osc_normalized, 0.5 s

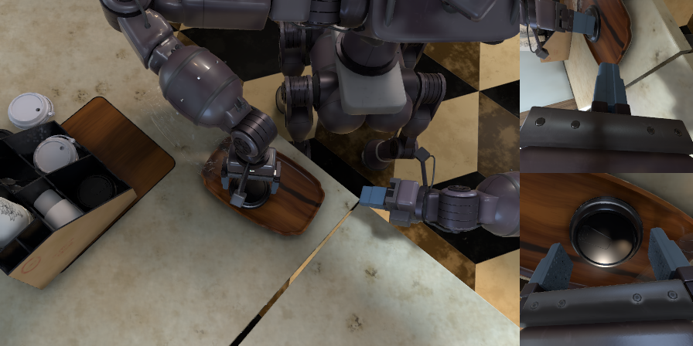R 527 -393 801, 17 -1 -99, -15 -99 -1, 94. L 593 -157 859, -34 -82 -46, 16 44 -89, 0. Camera 901 -450 1760, -38 8 -92, 6 100 6

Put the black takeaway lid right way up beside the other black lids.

[0.014, -0.007, -0.111, 0.000, 0.000, 0.000, -1.00, 0.000, -0.001, 0.000, 0.000, 0.000, 0.000, 1.00]
